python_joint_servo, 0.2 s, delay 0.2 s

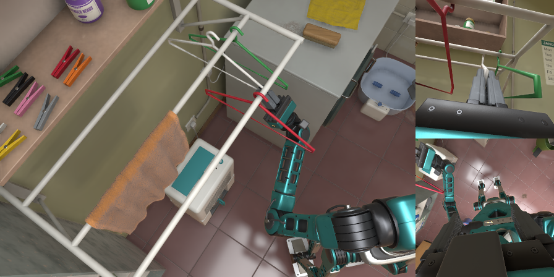R joints 160 -3 -107 54 -20 115 -117, 281 39 1434, 0 0 -100, 0 -100 0, 94. L joints 11 25 -20 108 77 65 90, 485 336 1169, 50 50 71, 71 -70 0, 7. Torso joints 250. Camera 24 530 2088, 35 -1 -94, -19 -98 -7
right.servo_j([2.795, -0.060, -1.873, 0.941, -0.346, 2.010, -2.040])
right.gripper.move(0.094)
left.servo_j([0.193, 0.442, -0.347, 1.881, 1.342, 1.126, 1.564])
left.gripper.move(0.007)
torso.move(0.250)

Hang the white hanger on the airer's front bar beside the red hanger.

right.servo_j([2.796, -0.059, -1.873, 0.942, -0.346, 2.010, -2.040])
left.servo_j([0.113, 0.414, -0.406, 1.829, 1.231, 1.227, 1.654])
left.gripper.move(0.000)
